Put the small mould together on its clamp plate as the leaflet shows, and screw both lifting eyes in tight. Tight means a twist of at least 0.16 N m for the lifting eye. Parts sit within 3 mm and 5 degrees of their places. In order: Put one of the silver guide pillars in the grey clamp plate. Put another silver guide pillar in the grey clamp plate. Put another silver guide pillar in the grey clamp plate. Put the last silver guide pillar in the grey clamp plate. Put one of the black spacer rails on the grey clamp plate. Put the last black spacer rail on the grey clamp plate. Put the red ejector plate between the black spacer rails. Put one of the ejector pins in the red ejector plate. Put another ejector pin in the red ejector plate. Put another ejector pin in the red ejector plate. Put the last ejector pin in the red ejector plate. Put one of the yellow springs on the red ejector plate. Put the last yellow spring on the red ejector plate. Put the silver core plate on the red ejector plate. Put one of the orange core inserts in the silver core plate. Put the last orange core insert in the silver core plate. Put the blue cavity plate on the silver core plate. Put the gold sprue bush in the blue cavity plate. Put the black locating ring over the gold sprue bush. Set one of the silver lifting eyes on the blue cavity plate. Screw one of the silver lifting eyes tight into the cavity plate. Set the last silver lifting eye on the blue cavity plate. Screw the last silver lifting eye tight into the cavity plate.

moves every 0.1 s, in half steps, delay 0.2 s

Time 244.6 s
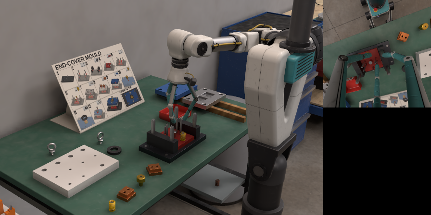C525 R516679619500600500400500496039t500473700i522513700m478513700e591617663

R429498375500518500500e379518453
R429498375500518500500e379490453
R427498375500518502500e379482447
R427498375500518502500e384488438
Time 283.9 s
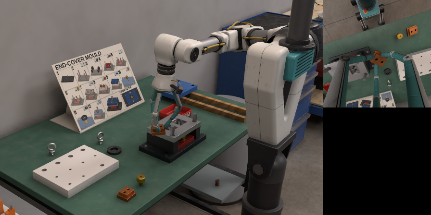C525 R505677605494600500400494496028t500484696i521508698m479509698e581611661

R546496604502548500500
R546496604502548500500
R546496602502548500500
R546498602502548500500e588480509
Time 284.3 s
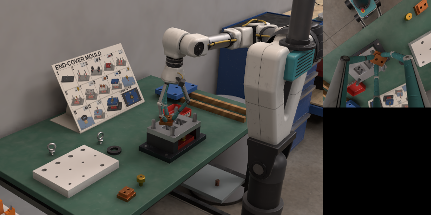C525 R513677623495600501403494524028t500484696i521508698m479509698e597610665

R545504601502548500500e583478506
R544514597502546500500e576486501
R535536574502538500500
R523550548502530500500i481493494
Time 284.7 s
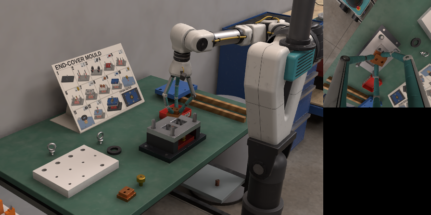C525 R520678641495600503413495549028t500484696i521508698m479509698e610607666

R511542522
R503524505
hold
hold
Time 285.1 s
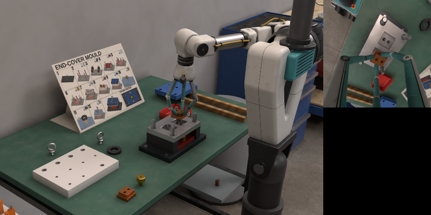C525 R523685648496600504420495560028t500484696i521508698m479509698e615609665

R501496496500500502500
hold
hold
R502494498500500500500
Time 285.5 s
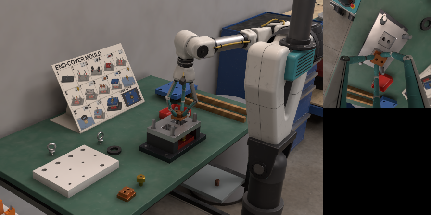C525 R523686647496600504420494560028t500484696i521508698m479509698e615609665

hold
hold
R501498496500502500500
R503500493500504500500
R505500493
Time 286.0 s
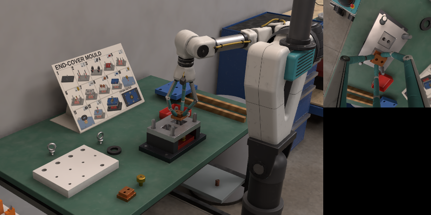C525 R523686648496600504420494560028t500484696i521508698m479509698e615609665

hold
Rt500506498
hold
Ri481494493
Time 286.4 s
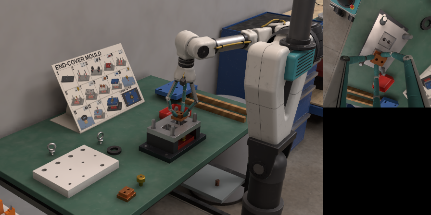C525 R523686647496600504421494562028t500484696i521508698m479509698e615610665

hold
R499498496
R499500496i481494494
R499504496
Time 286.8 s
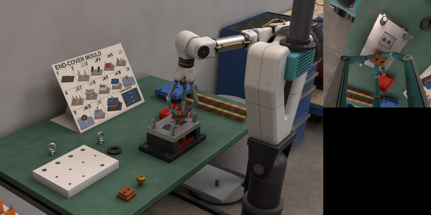C525 R523686647496600504421494562028t500484696i521508698m479509698e615610665

R500506498
R502508498
R502508498
R501508496
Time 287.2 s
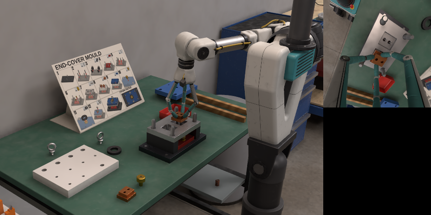C525 R523688647496600504421495562028t500484696i521508698m479509698e615610665

R499506496
R501506496
R501504496
R503502495
